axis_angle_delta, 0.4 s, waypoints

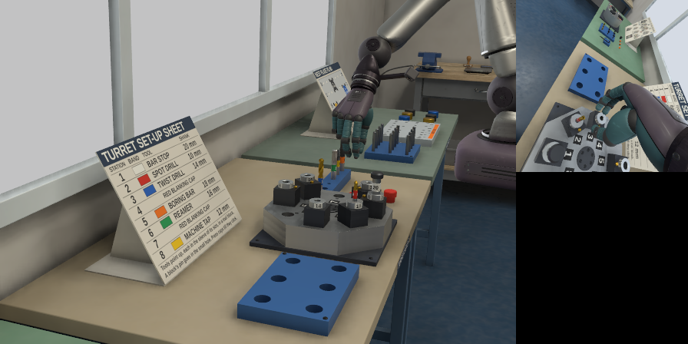R 335 285 239, 0 0 -100, 0 100 0, 28, tips 15 26 124, 24 68 126, 6 69 125, -10 40 66, -22 39 60. Base. Camera -185 1636 590, 48 -83 -27, -86 -50 2

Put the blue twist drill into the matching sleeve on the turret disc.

position: 10.5 -13.7 -0.5; rotation: 0.00 0.07 -1.00 5.2; gripper: 2.8; thumb: 0.0 0.0 0.0; index: 0.0 0.0 0.0; middle: 0.0 0.0 0.0; ring: 0.0 -0.1 -0.1; little: 0.0 0.0 0.0
